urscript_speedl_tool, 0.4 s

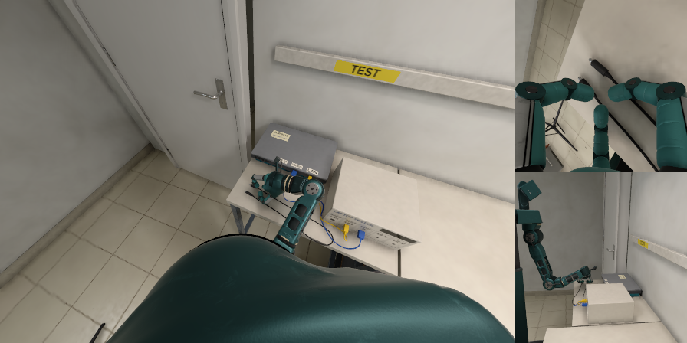R 8 631 353, -52 81 27, 72 58 -37, 20, tips 0 -18 136, 16 9 136, -16 9 136. Base. Head -17 55. Camera 1467, 0 82 57, 100 0 0

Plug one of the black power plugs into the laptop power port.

speedl(in_tool([0.030, -0.028, 0.062, 0.00, 0.00, 0.00]), a=5)
rq_move(220)
set_thumb([0.000, 0.000, 0.000])
set_index([0.000, 0.000, 0.000])
set_middle([0.000, 0.000, 0.000])
set_base([0.000, 0.000, 0.000])
set_head([0.00, 0.00])
